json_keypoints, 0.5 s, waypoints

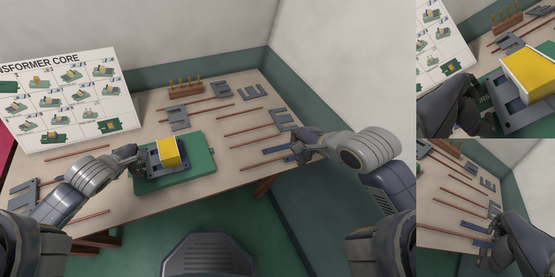R 383 -271 113, 0 0 -100, 100 0 0, 16, tips 17 25 107, 17 69 108, 6 43 74, -10 40 66, -22 39 59. L 378 228 42, 6 -20 -98, -95 -31 0, 28, tips 16 -17 106, 16 -76 108, 7 -43 74, -10 -41 66, -21 -39 59. Base. Head 0 55. Camera 103 0 593, 57 0 -82, 0 -100 0
{"right": {"points": [382.2, -271.7, 232.9, 364.7, -271.4, 112.8, 400.6, -271.5, 112.9], "thumb": [17.2, 25.2, 106.7], "index": [17.1, 68.9, 108.1], "middle": [6.3, 43.3, 73.7], "ring": [-9.9, 39.8, 66.1], "little": [-21.7, 39.3, 59.3]}, "left": {"points": [370.0, 252.2, 159.2, 354.9, 221.1, 41.8, 400.2, 235.7, 41.8], "thumb": [16.1, -17.1, 106.5], "index": [16.0, -76.4, 108.0], "middle": [6.6, -43.0, 73.9], "ring": [-9.9, -40.8, 65.6], "little": [-21.4, -39.4, 58.6]}, "base": [0.0, 0.0, 0.000], "head": [-0.001, 0.961]}

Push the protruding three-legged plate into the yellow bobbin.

{"right": {"points": [382.1, -271.7, 232.9, 364.4, -271.4, 112.9, 400.8, -271.5, 113.0], "index": [17.1, 68.8, 108.1], "middle": [6.3, 43.3, 73.8], "ring": [-9.9, 39.8, 66.2], "little": [-21.6, 39.3, 59.3]}, "left": {"points": [376.3, 232.1, 150.3, 360.8, 201.1, 32.9, 406.5, 215.8, 32.8], "thumb": [16.0, -16.8, 106.1], "index": [15.7, -76.6, 108.0], "middle": [6.6, -43.1, 74.0], "ring": [-9.9, -40.4, 66.0], "little": [-20.9, -39.4, 58.9]}, "base": [0.2, 0.1, 0.000]}
